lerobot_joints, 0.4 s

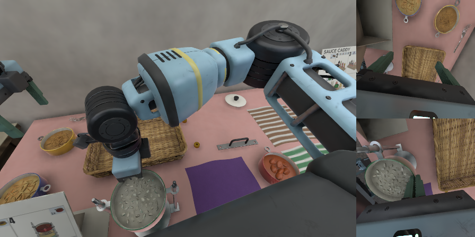R joints 123 9 -98 111 100 -81 15, 350 27 1003, 0 0 -100, 100 -9 0, 3. L joints 128 43 -92 89 -78 100 -53, 530 261 1112, 0 1 -100, 99 -16 0, 110. Torso joints 452. Base. Head -18 46. Camera 163 -25 1368, 66 -22 -72, -31 -95 0
{"right_j1.pos": 123.4, "right_j2.pos": 9.5, "right_j3.pos": -97.5, "right_j4.pos": 111.1, "right_j5.pos": 99.6, "right_j6.pos": -80.6, "right_j7.pos": 15.1, "right_grip.pos": 3, "left_j1.pos": 127.5, "left_j2.pos": 43.2, "left_j3.pos": -91.6, "left_j4.pos": 89.0, "left_j5.pos": -78.5, "left_j6.pos": 100.0, "left_j7.pos": -52.7, "left_grip.pos": 100, "t1.pos": 451.9, "forward.pos": 0.0, "left.pos": 0.0, "turn_left.pos": 0.0, "pan.pos": -18.1, "tilt.pos": 45.8}

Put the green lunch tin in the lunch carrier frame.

{"right_j1.pos": 122.4, "right_j2.pos": 9.5, "right_j3.pos": -98.2, "right_j4.pos": 111.0, "right_j5.pos": 98.8, "right_j6.pos": -80.0, "right_j7.pos": 15.0, "right_grip.pos": 0, "left_j1.pos": 127.5, "left_j2.pos": 43.2, "left_j3.pos": -91.7, "left_j4.pos": 89.0, "left_j5.pos": -78.5, "left_j6.pos": 100.0, "left_j7.pos": -52.7, "left_grip.pos": 100, "t1.pos": 452.0, "forward.pos": 0.1, "left.pos": 0.0, "turn_left.pos": 0.0, "pan.pos": -18.1, "tilt.pos": 45.8}
